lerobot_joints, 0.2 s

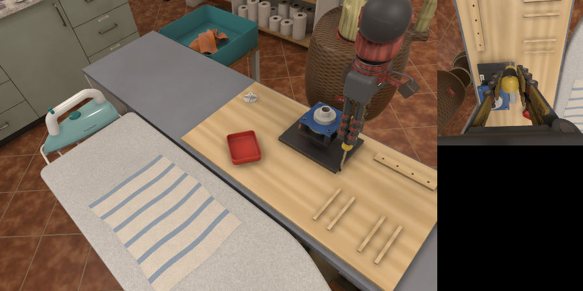R joints -5 18 15 93 1 54 115, 619 52 182, 0 1 -100, 93 -36 0, 31. Torso joints 243. Camera 1192 33 747, -56 -35 -75, -41 90 -12
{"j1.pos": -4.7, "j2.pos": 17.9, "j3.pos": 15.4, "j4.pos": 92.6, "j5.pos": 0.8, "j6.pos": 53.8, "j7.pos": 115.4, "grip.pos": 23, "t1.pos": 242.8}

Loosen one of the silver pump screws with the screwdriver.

{"j1.pos": -5.1, "j2.pos": 16.9, "j3.pos": 14.0, "j4.pos": 91.6, "j5.pos": 0.3, "j6.pos": 57.5, "j7.pos": 120.8, "grip.pos": 16, "t1.pos": 242.7}
